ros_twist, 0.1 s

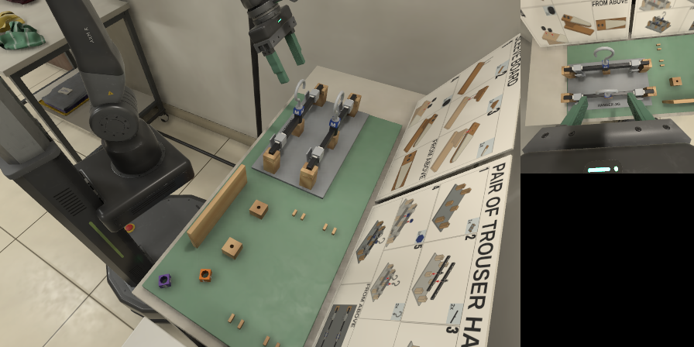R 397 -321 217, 14 -48 -87, -96 -27 0, 73. Base. Camera -84 -746 630, 40 48 -78, 72 -69 -5

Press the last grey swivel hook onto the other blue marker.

twist: {linear: {x: -0.042, y: 0.135, z: 0.139}, angular: {x: 0.00, y: 0.00, z: 0.00}}
gripper: {position: 0.073}
cmd_vel: {linear: {x: 0.000, y: 0.000}, angular: {z: 0.00}}
